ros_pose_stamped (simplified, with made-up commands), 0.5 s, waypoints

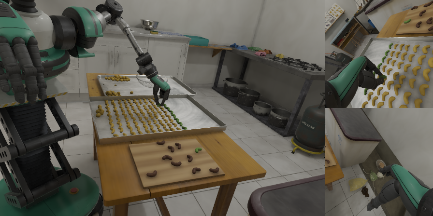R 488 -167 337, 0 0 -100, 100 0 0, 96, tips 15 -12 123, 21 106 124, 4 106 125, -13 107 122, -28 104 102. L 310 480 68, 0 1 -100, -88 -47 0, 0, tips 15 -37 125, 16 -57 127, 7 -44 67, -10 -41 59, -21 -40 53. Base. Camera 903 -307 490, -54 74 -41, 76 63 13
right_pose: {position: {x: 0.4879, y: -0.1674, z: 0.3373}, orientation: {x: 0.707, y: 0.707, z: 0.001, w: 0.000}}
right_gripper: {position: 0.0960}
right_thumb: {thumb_x: 0.0149, thumb_y: -0.0120, thumb_z: 0.1231}
right_index: {index_x: 0.0211, index_y: 0.1056, index_z: 0.1242}
right_middle: {middle_x: 0.0039, middle_y: 0.1063, middle_z: 0.1253}
right_ring: {ring_x: -0.0126, ring_y: 0.1067, ring_z: 0.1216}
right_little: {little_x: -0.0281, little_y: 0.1044, little_z: 0.1022}
left_pose: {position: {x: 0.3102, y: 0.4795, z: 0.0679}, orientation: {x: -0.856, y: 0.516, z: 0.003, w: 0.002}}
left_gripper: {position: 0.0000}
left_thumb: {thumb_x: 0.0153, thumb_y: -0.0369, thumb_z: 0.1249}
left_index: {index_x: 0.0161, index_y: -0.0567, index_z: 0.1266}
left_middle: {middle_x: 0.0067, middle_y: -0.0440, middle_z: 0.0669}
left_ring: {ring_x: -0.0098, ring_y: -0.0411, ring_z: 0.0588}
left_little: {little_x: -0.0214, little_y: -0.0404, little_z: 0.0535}
base: {forward: 0.0000, left: 0.0000, turn_left: 0.000}

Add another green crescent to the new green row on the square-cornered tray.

right_pose: {position: {x: 0.4879, y: -0.1674, z: 0.3371}, orientation: {x: 0.707, y: 0.707, z: 0.001, w: 0.000}}
left_pose: {position: {x: 0.2453, y: 0.5896, z: 0.0659}, orientation: {x: -0.952, y: 0.306, z: 0.010, w: 0.006}}
left_thumb: {thumb_x: 0.0160, thumb_y: -0.0446, thumb_z: 0.1227}
left_index: {index_x: 0.0175, index_y: -0.0482, index_z: 0.1236}
left_middle: {middle_x: 0.0066, middle_y: -0.0440, middle_z: 0.0668}
left_ring: {ring_x: -0.0099, ring_y: -0.0412, ring_z: 0.0587}
left_little: {little_x: -0.0209, little_y: -0.0404, little_z: 0.0533}
base: {forward: 0.0000, left: 0.0002, turn_left: 0.000}
